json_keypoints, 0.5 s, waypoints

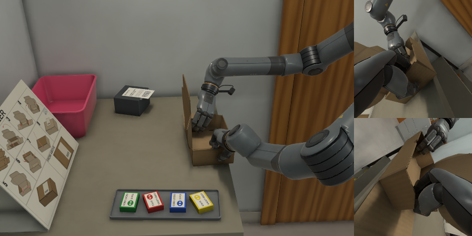R 638 -91 801, 40 19 -90, -28 96 8, 0, tips 15 38 122, 24 51 123, 6 51 122, -13 57 119. L 523 78 816, 35 -13 -93, -34 90 -26, 15, tips 17 -36 121, 25 -67 125, 6 -66 125, -13 -42 60. Base. Camera 314 1142 1577, 27 -82 -50, -95 -30 -3
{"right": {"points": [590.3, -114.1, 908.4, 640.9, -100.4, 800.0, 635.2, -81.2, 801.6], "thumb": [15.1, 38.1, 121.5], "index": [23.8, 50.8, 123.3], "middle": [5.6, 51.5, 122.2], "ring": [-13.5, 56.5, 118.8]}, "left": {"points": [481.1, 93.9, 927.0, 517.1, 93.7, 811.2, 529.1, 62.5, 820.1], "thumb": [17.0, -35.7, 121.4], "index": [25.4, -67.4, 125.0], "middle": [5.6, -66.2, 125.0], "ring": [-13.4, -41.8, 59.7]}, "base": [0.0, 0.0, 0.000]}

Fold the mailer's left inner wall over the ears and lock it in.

{"right": {"points": [590.9, -113.3, 894.1, 639.8, -100.5, 784.8, 634.0, -81.4, 786.3], "thumb": [22.1, 72.9, 102.2], "index": [22.8, 31.8, 113.4], "middle": [5.6, 43.5, 118.2], "ring": [-13.7, 56.4, 118.7]}, "left": {"points": [476.1, 112.5, 923.9, 521.1, 90.5, 814.3, 527.9, 73.0, 822.6], "thumb": [20.7, -56.7, 112.0], "index": [24.3, -51.7, 119.8], "middle": [5.6, -48.5, 117.3], "ring": [-13.4, -41.9, 58.6]}}
